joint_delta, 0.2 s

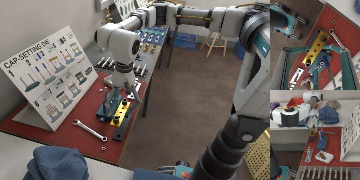R joints 87 20 -90 98 -97 88 -102, 458 48 70, 0 0 -100, 100 0 0, 49, tips 0 -22 198, 27 23 200, -27 23 199. Torso joints 312. Base. Camera 313 575 597, 15 -79 -60, -96 -25 9

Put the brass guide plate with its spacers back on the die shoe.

R550531536488554547453485t500525491i500484498m500485499 B500500500
